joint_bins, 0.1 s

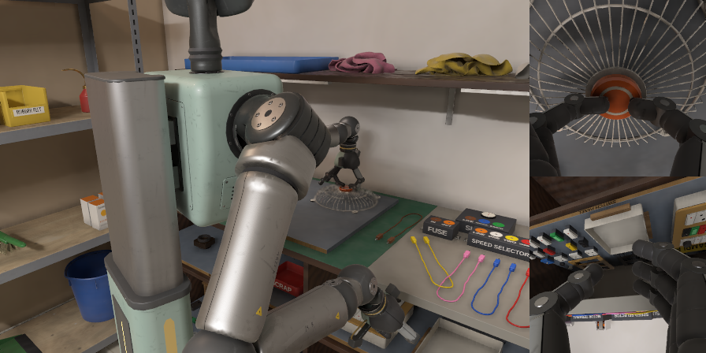R joints -47 23 0 134 -1 -47 -66, 350 -281 744, 64 0 -77, 0 100 0, 29, tips 0 -24 145, 23 23 147, 0 22 147, -23 23 147. L joints 55 2 0 42 14 -98 90, 732 275 840, 1 0 -100, 26 -97 0, 16, tips 0 19 125, 23 -100 132, 0 -15 126, -23 -99 132. Torso joints 710. Base. Camera -317 -747 1369, 53 79 -31, 83 -56 -2

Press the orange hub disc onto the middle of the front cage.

128 128 128 128 128 128 128 60 128 128 128 128 128 128 128 128 128 128 128 128 127 128 129 129 129 128 128 0 128 129 128 128 129 129 128 127 129 128 129 129 128 128 128 128
